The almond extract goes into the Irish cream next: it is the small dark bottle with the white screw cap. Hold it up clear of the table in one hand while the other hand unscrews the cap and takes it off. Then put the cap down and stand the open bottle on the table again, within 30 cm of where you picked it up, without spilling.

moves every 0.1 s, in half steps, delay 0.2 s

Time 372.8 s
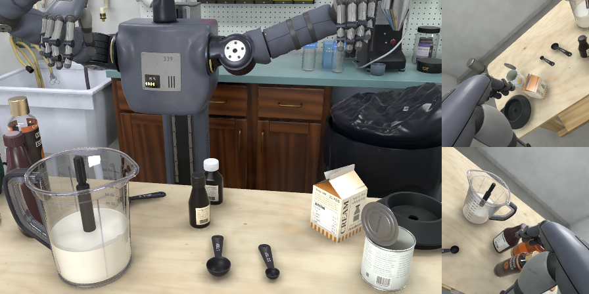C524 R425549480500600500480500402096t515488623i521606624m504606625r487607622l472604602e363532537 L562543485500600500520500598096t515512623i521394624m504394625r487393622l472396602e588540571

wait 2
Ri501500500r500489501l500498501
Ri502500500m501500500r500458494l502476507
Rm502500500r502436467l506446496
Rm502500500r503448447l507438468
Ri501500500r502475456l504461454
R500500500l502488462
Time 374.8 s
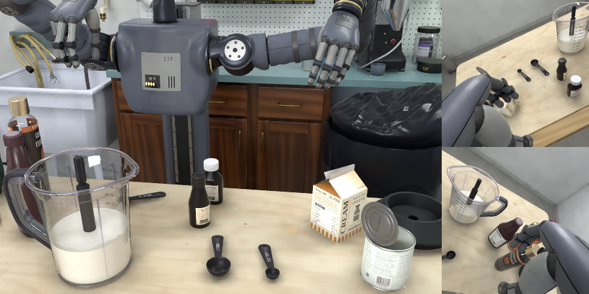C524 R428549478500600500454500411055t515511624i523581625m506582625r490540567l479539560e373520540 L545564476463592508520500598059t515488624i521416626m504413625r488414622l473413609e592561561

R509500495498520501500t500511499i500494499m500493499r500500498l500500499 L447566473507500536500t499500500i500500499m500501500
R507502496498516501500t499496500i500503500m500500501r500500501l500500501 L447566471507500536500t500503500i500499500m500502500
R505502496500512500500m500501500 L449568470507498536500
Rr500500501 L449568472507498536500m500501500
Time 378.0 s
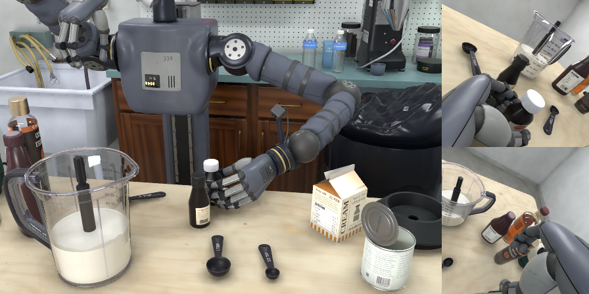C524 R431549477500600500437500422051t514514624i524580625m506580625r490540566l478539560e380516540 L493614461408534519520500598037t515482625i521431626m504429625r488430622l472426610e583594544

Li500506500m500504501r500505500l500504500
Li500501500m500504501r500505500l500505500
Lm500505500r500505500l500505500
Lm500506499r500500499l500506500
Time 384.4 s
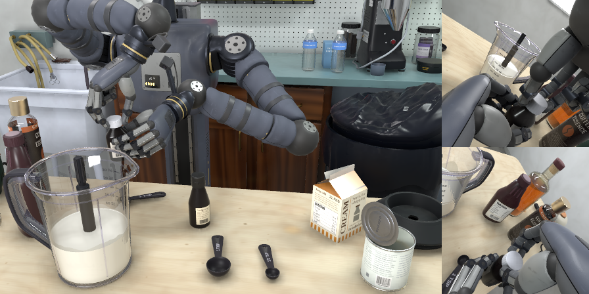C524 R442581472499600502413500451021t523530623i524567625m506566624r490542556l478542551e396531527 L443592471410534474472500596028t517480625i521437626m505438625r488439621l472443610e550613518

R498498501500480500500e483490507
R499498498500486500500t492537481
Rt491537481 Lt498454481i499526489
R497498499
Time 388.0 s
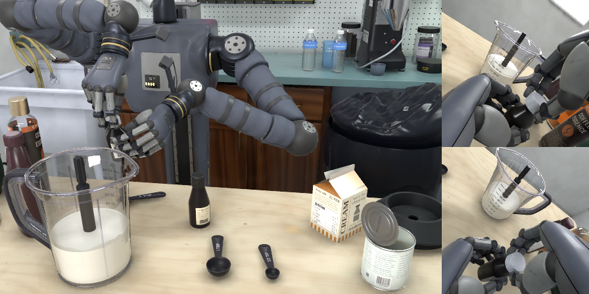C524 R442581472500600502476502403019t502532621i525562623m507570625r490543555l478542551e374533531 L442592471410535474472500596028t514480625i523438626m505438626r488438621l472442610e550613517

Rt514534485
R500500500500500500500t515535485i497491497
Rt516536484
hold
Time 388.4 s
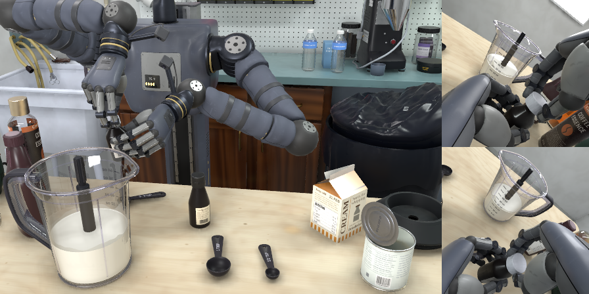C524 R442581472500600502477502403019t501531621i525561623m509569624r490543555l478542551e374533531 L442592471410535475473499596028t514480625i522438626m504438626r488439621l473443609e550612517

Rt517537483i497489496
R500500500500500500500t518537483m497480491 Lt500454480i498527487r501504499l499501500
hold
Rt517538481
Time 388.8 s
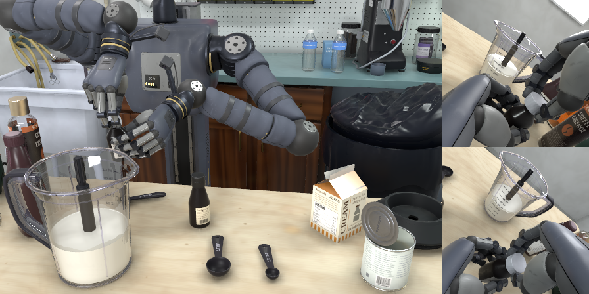C524 R442581472500600501477501403020t504530622i524563624m508569624r490543555l478542551e374533531 L442592471410535475473499596027t514480625i522438626m504438626r488438621l473443609e550612518

hold
Rt512538482m499482492
R496498499501494502500t503519494i499492498m500491497 L501498502498506501500t501455481m501515494r500506498l501501500
R491496497501484502500t495500500i500498500m501500500 L500500500498514501500
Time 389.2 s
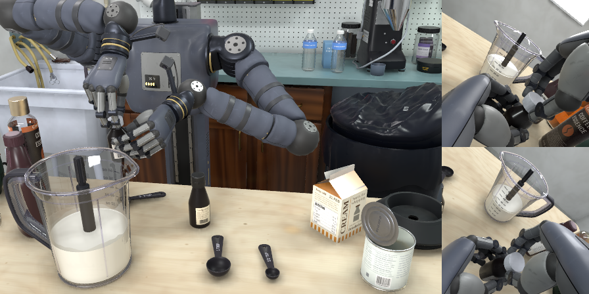C524 R443581472500600501477501403022t515530623i524566624m506568624r490543555l478542551e374533531 L443592471410534475473500596027t513480624i521438626m504437626r489437621l471443609e550612518

R489496497501474502500 L501500497498522501500
R491498499500466500500t494502499 L501502496500530500500
R496498499502462499500 L503500495500534500500
R497498499502460499500t503504500i499500500m500502501r500497511l501497509 L502500493499534503500
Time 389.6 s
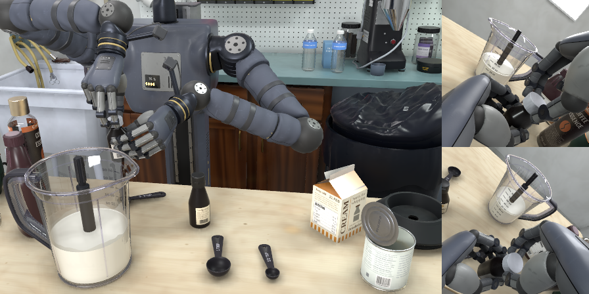C524 R441581472499600502491502400026t513526624i524566625m507568624r490543555l478542551e370535532 L442592471407534485484500599027t513480624i521438626m505437626r488437621l472443609e556609519

R497498499499460498500t504512498i499496499m499498500r500497509l501497508 L502500493499534503500t502455481m499514494
R496498499499460498500t504523494i498491498m499493498r500498505l501499504 L502500493501536502500
R497496499499460498500t503532488i498484495m499487495r500500497l500501498 L501498496500536500500
R497498499499460498500t501528490i498483495m500490497r500500497l501500497 L500500494498534501500
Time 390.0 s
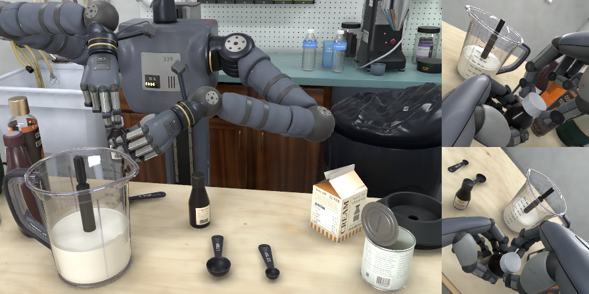C524 R441581472499600502519502402025t515527624i524568625m506568624r490540564l479539558e364539533 L442593471406534509509500600027t513480624i521438626m504437626r488437621l472443609e562599519

R497498499499460498500t500524492i498484496m500492498r500500497l500500498 L501500491499532503500t503455481m501515494l501500500e498474488
R497498499500462500500t500520494i498487497m500494499r500501497l500501498 L499500490501532502500e483502486
R498496501500466500500t499516495i498489497m500496498l500501498 L499498492499532503500
R498498501502470499500t499510497i498491498m500497499 L500498494499526503500
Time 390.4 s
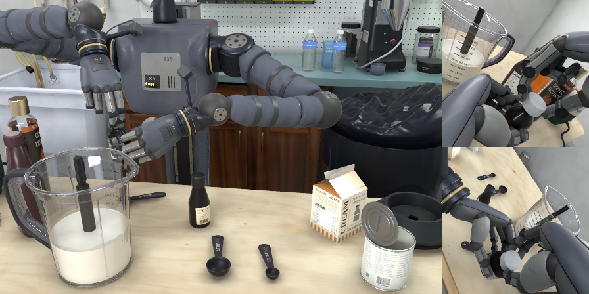C524 R441581472500600502547502412022t515530624i525569626m506566624r490540560l479540555e360544533 L442593470411533532533500594027t513480624i521438626m504437626r488438621l472443609e561594516

R498498501502480499500t499505499i499496499m500498500 L501498497498518501500
Rt501500500i500499500m500499500r500499501l500499501 Lt504454481m501514494l500501500
Rt500499500i500501500m500501500 L502498499500502500500
Rt500498500i500502500m500502500
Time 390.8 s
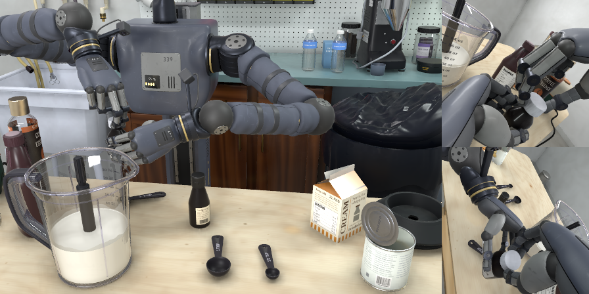C524 R441581472500600502562502421024t515530624i524570626m506567625r490541558l479541553e359547532 L442592470417533546549501587027t513480624i521438626m504437626r488438621l472443609e558597514

R499500503t500496500i500503500m500504500 Lt505454481l499500500
Rt500490500i500507499m500509500r500500502l500500502
Rt500488500i499509499m500513500l501499502
Ri499508499l501499503 L502500499l501500500
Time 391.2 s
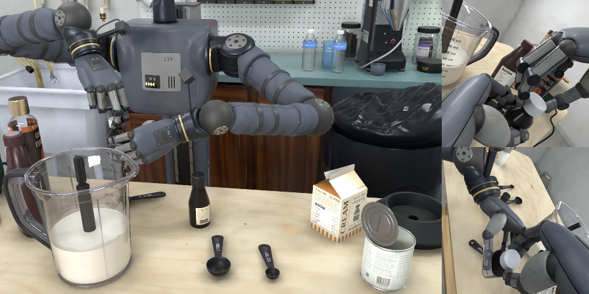C524 R441581472499600502562502421031t515527625i525574626m506571625r490540559l478540554e359547532 L442592470417533546549501587027t513480624i521438626m504437626r488438621l472443609e557597514

Ri499501500m500502501r500500502
Ri500497500r500500502l500500502
R500500500500512500500m500497500r500500502l500500502 L501500502500494500500
R500500500500530500500i500498500r500500502 L501500504500486500500
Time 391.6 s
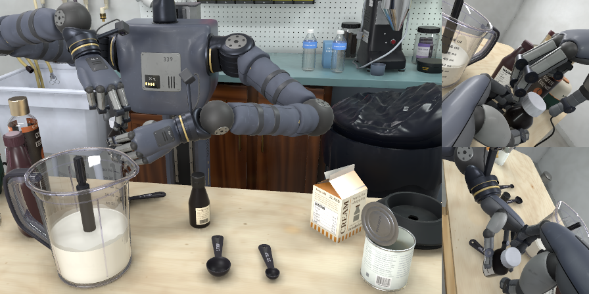C524 R440581472499600502562502421050t515516625i524581625m506581625r490540562l479539557e359547532 L442592470417533546549501587027t513480624i521438626m504437626r488438621l472443609e558597514

R503498501499550503500r500500502l500500502 L502498506500476500500t506454481r500506498l501501499
R503498503499566503500r500500502 L504500505499468498500
R503498503499574503500 L505500509499468498500
R502500499499572503500 L501498510502470499500e510508512
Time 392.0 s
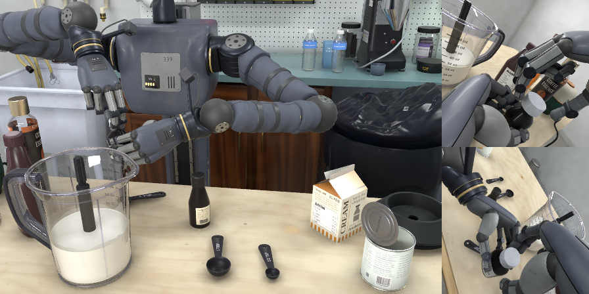C524 R440581472499600502538502408048t515516625i524578625m506579625r490540565l478539559e362541533 L442592470412533535537501593027t514480624i521438626m504438626r488438621l473443609e562592516

R502500499499570503500 L501498508502468499500e495540512
R502498499500574500500e563462493 L501500504500464500500
R502498499500578500500 L501498504500464500500
R502498499499578503500 L502498506500464500500
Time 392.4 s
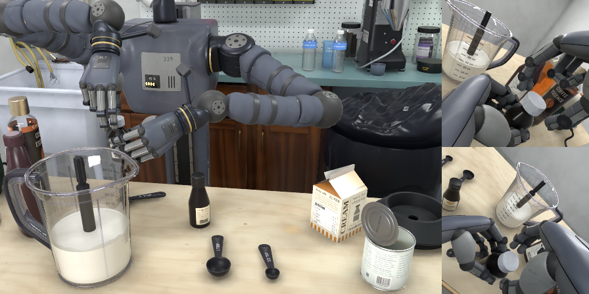C524 R441581472499600502486502401048t515516625i524578625m506579625r490540566l478539560e373533531 L442593471407534513514500599027t514480624i521438626m504438626r488438621l473444609e563598519

R502500499499578503500 L500498506500464500500
R501500497501580502500 L499500504500462500500
R501500497501578502500e576512482 L497500505500462500500
R500500500499578503500e569528478 L497498505499464498500
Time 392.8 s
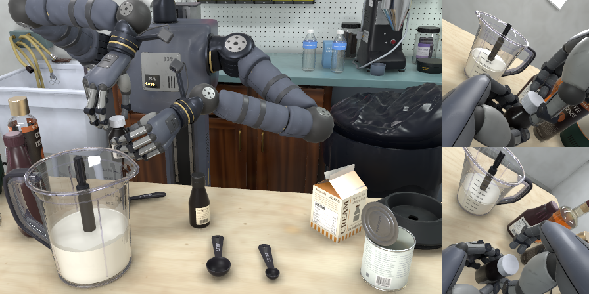C524 R441580472499600502434501425048t515516625i524578625m506579625r490540566l478539560e389529529 L443592471407534488487500599027t514480624i521438626m504438626r488438621l473444609e556608518

R500500500499574503500 L498500507499468498500
R500500500501562502500e560506496 L498498507500472500500e453516485
R500500500501542502500e548490506 L499500504500480500500
R500498500501520502500 L499498503500490500500
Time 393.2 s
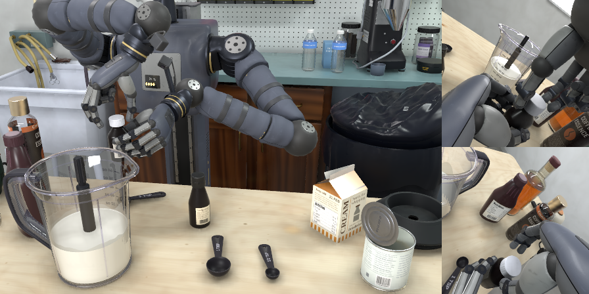C524 R441580472499600502404500472048t515516625i524578625m506579625r490540566l478539560e403533526 L443592471413534465463500593027t514480624i521438626m504438626r488438621l473444609e545614516

R500500500500506500500
L498500501
hold
hold
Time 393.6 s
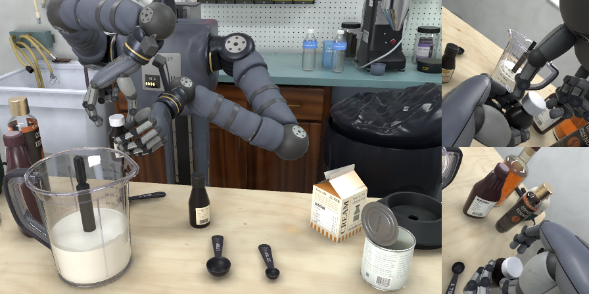C524 R441580472499600503401499486048t515516625i524578625m506579625r490540566l478539560e406533526 L443592472415534459456500590027t514480624i521438626m504438626r488438621l473444609e543614515

R501500504501500497500t500503500i500498500m500498500
R499500504503500497500t500505500
R499500503503500497500t501519497i499491499m500491498r500500498l501501498
Rt500506500i500493500m500494500r500500501l501500500
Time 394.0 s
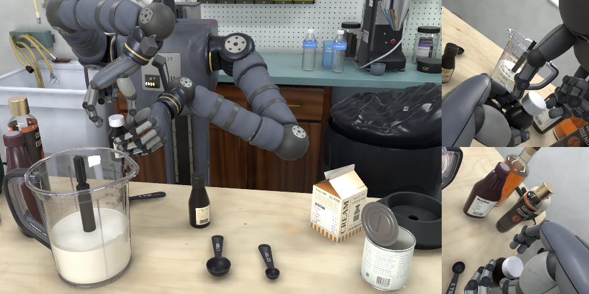C524 R442580472500600503401501486046t515517625i524578625m506578625r490540566l478539560e406533526 L443592472415534459456500590027t514480624i521438626m504438626r488438621l473444609e543614515

Rt500499500i500493500m500492500r500500501
Rt501513497i500496499m500496499r500500499l500500499
Rt503531489i499489497m500489496r500500497l500500497
Rt505541482i498484494m499486493
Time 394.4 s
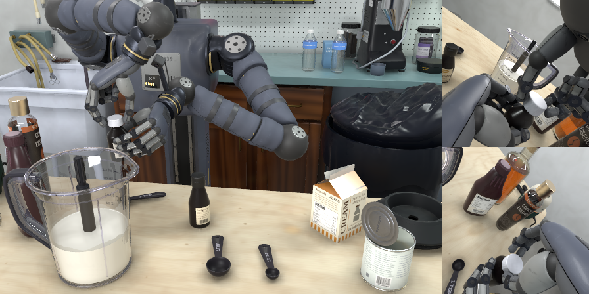C524 R442580472501600504401502486032t515522624i524569625m506570625r490540566l479539560e406533526 L443592472415534459456500590027t515480624i521438626m504438625r488438621l473444609e543614515

Rt504535484r500500497l501500497
R498500501500498500500t504537482i498481494m499481492r500500497
R498498501500482500500t503537483l501501498 L504500499500508500500t506454481m501513495
R498498501499464498500t503536483m500481493r500500497l500500498e462498499 L503500497501518502500
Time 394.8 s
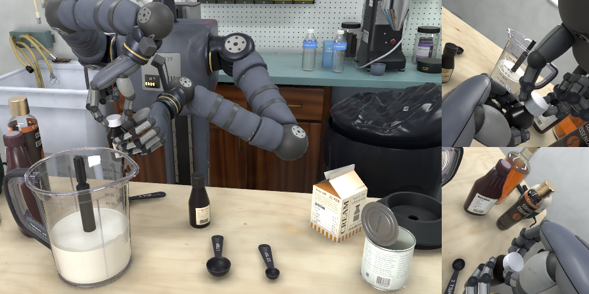C524 R442580472501600504401502485022t516530623i523567624m505568623r490540562l479539556e406533526 L442592472415535459457500590027t515481624i521438626m504438625r488439621l473444609e543614515

R496498501499446498500t502533485i498485495m501484494l500500498 L503500495501526502500
R496498501499434496500t501529489i498488497m501487496r500501497l500500498 L503500495501532502500
R498498501499428496500t500525491i498491498m501490497l500501498e436478516 L502500493501534502500
R498498501499428496500t499521493i498492498m500492497 L503498495501534502500
